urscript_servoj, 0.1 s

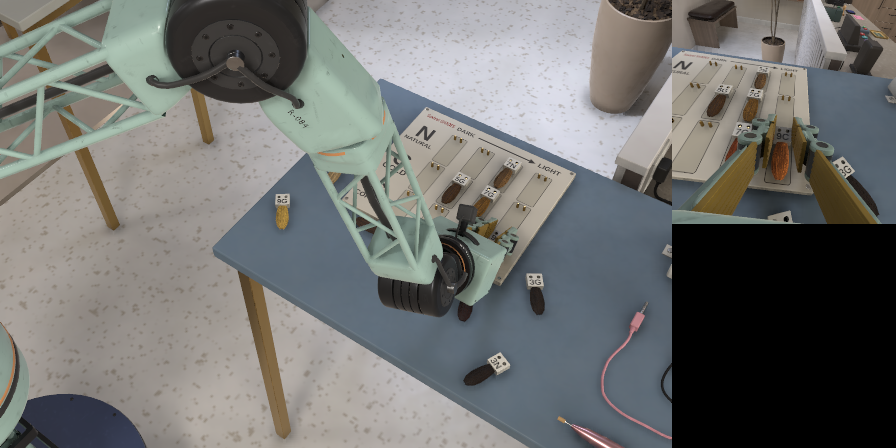R joints -37 62 101 -65 -46 19, 651 740 43, 0 82 -57, 100 0 0, 24. Torso joints 227. Camera 914 -45 1082, -38 49 -78, 81 58 -3
servoj([-0.6408, 1.0781, 1.7655, -1.1405, -0.8079, 0.3306])
rq_move(220)
set_torso([0.227])

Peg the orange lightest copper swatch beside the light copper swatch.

servoj([-0.6415, 1.0841, 1.7643, -1.1324, -0.8090, 0.3226])
rq_move(255)
